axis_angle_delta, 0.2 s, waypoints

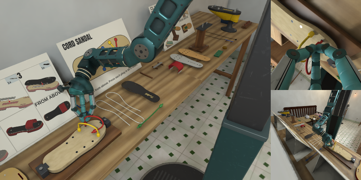R 405 183 82, -35 43 -84, -25 -90 -36, 0, tips 0 -6 154, 6 4 154, -8 5 153. Base. Camera -73 564 669, 42 -67 -62, -85 -52 -1

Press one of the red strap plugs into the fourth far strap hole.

position: -0.2 0.0 -0.5; rotation: 0.58 -0.80 0.14 0.1; thumb: 0.0 1.1 -0.5; index: -0.9 -0.5 -0.5; middle: 0.8 -0.5 -0.5
base: 0.0 0.0 0.0
